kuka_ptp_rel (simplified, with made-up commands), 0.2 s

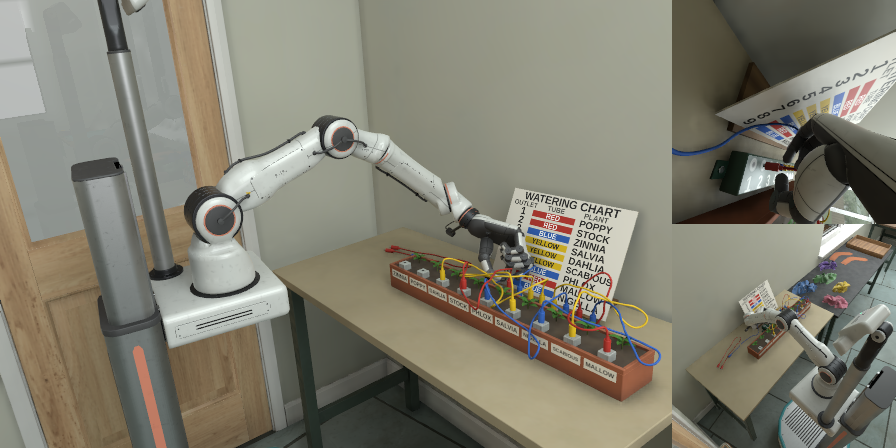R joints -2 63 68 124 -64 -104, 783 -190 870, -30 -66 -69, 91 -41 0, 10, tips 24 45 155, 25 89 157, 9 62 105, -14 57 94, -30 56 85. Torso joints 589. Base. Camera -164 -1283 1558, 36 87 -33, 90 -41 -10

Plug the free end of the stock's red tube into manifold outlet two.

GRIP(3.2)
SET_thumb({thumb_x 0.0, thumb_y 3.1, thumb_z 0.0})
SET_index({index_x 1.1, index_y -4.0, index_z 0.1})
